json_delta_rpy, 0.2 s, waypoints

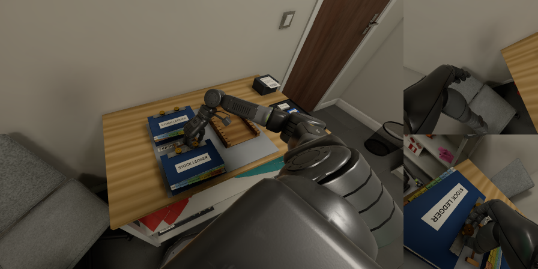R 409 -293 83, 0 -1 -100, 12 99 -1, 18, tips 12 30 123, 23 64 125, 6 63 124, -10 40 62, -21 39 56. L 525 172 441, 0 0 -100, -100 0 0, 96, tips 15 12 123, 21 -106 124, 4 -106 125, -13 -107 122, -28 -104 102. Base. Head -38 50. Camera 54 -49 663, 50 -39 -77, -62 -79 0

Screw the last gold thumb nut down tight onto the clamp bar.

{"right": {"position": {"x": -0.9, "y": 0.4, "z": 0.8}, "rotation": {"roll": 0.3, "pitch": 0.0, "yaw": -29.0}, "grip": 0.03, "thumb": {"thumb_x": 5.7, "thumb_y": 22.7, "thumb_z": -7.7}, "index": {"index_x": -1.3, "index_y": -12.9, "index_z": -3.9}, "middle": {"middle_x": 0.0, "middle_y": -9.2, "middle_z": -3.7}, "ring": {"ring_x": 0.0, "ring_y": 0.0, "ring_z": -3.0}, "little": {"little_x": 0.5, "little_y": 0.5, "little_z": -1.9}}, "left": {"position": {"x": 0.1, "y": 0.3, "z": -0.4}}}
